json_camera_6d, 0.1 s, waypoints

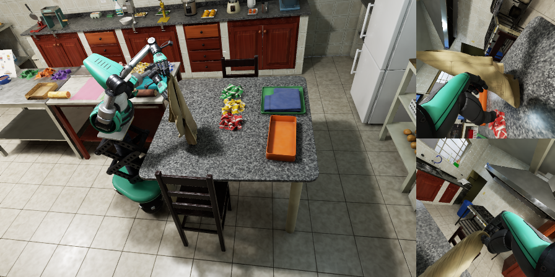R -236 -381 1596, 29 92 26, 26 19 -95, 0, tips 15 46 121, 16 63 126, 3 59 125, -12 54 122, -28 56 109. L -267 -284 1935, 67 63 39, -8 -46 88, 56, tips 15 -11 125, 21 -82 125, 4 -83 125, -13 -83 122, -28 -85 109. Base. Camera 2109, -13 -73 -68
{"right": {"position": [-0.236, -0.381, 1.596], "rotation": [0.919, -0.345, 0.189, 0.265, 0.187, -0.946], "gripper": 0.000, "thumb": [0.015, 0.046, 0.121], "index": [0.016, 0.063, 0.126], "middle": [0.003, 0.059, 0.125], "ring": [-0.012, 0.054, 0.122], "little": [-0.028, 0.056, 0.109]}, "left": {"position": [-0.267, -0.284, 1.935], "rotation": [-0.737, 0.624, 0.260, -0.082, -0.464, 0.882], "gripper": 0.056, "thumb": [0.015, -0.011, 0.125], "index": [0.021, -0.082, 0.125], "middle": [0.004, -0.083, 0.125], "ring": [-0.013, -0.083, 0.122], "little": [-0.028, -0.085, 0.109]}, "base": [0.000, 0.000, 0.000]}

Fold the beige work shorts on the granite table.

{"right": {"position": [-0.236, -0.381, 1.596], "rotation": [0.917, -0.350, 0.193, 0.269, 0.182, -0.946], "gripper": 0.000, "thumb": [0.020, 0.073, 0.106], "index": [0.020, 0.039, 0.116], "middle": [0.005, 0.050, 0.121], "ring": [-0.012, 0.055, 0.122], "little": [-0.028, 0.057, 0.109]}, "left": {"position": [-0.290, -0.251, 1.895], "rotation": [-0.661, 0.658, 0.361, -0.069, -0.532, 0.844], "gripper": 0.056, "thumb": [0.015, -0.011, 0.125], "index": [0.021, -0.083, 0.125], "middle": [0.004, -0.083, 0.125], "ring": [-0.013, -0.083, 0.122], "little": [-0.028, -0.085, 0.109]}, "base": [0.000, 0.000, 0.000]}
